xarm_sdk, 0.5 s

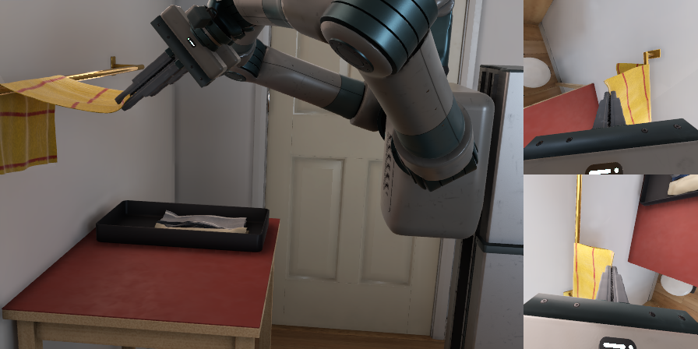R 599 152 437, 76 0 -65, -65 0 -76, 2. L 600 306 428, 76 0 -65, 65 0 76, 2. Base. Camera 276 1257 539, 10 -97 -23, -99 -11 3
right.set_servo_cartesian([599.4, 151.8, 436.9, -130.3, -0.1, -90.0])
right.set_gripper_position(13)
left.set_servo_cartesian([600.0, 306.2, 428.5, 130.5, -0.2, 89.9])
left.set_gripper_position(16)
base.move(0.0, 0.0, 0.0)

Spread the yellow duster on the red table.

right.set_servo_cartesian([547.0, 127.5, 472.1, -146.4, 0.0, -90.0])
right.set_gripper_position(3)
left.set_servo_cartesian([547.5, 282.0, 461.1, 146.5, -0.3, 89.8])
left.set_gripper_position(28)
base.move(0.0, 0.1, 0.0)
